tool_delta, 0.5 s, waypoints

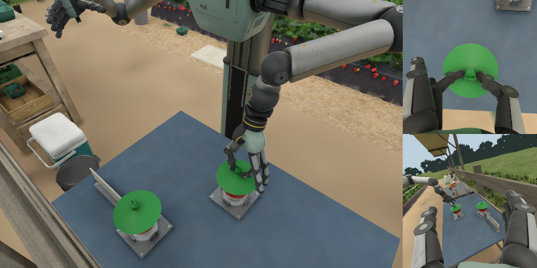R -374 288 773, 50 7 -86, -86 14 -49, 126, tips 0 -75 145, 23 74 147, 0 74 147, -23 74 147. L 98 600 437, -20 94 -26, -73 3 68, 21, tips 0 20 143, 23 -88 140, 0 -18 145, -23 -78 145. Camera 748, -1 72 70, 100 2 0

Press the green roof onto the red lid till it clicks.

R500500500502500500500 L499505446500500500529t500515502i500492494m500485501r500479487
